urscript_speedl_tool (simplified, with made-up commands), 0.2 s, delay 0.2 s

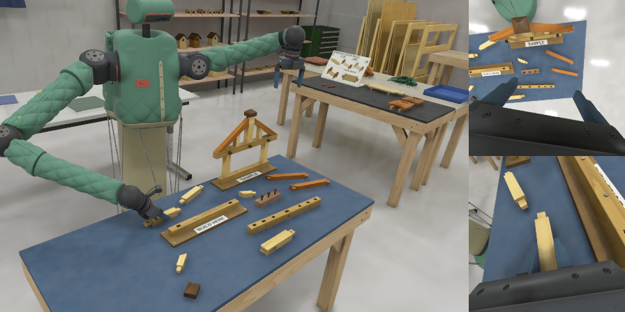R -222 891 1223, 51 71 49, 69 0 -72, 27. L 270 398 1577, 0 100 0, 92 0 40, 110. Base. Camera 1651, 3 44 90, 100 -8 0

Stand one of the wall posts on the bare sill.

right: speedl(in_tool([0.078, 0.008, -0.058, 0.06, -0.04, 0.15]), a=5)
right: rq_move(255)
left: speedl(in_tool([0.000, -0.002, -0.001, 0.00, 0.00, 0.00]), a=5)
left: rq_move(0)
set_base([0.000, 0.000, 0.00])
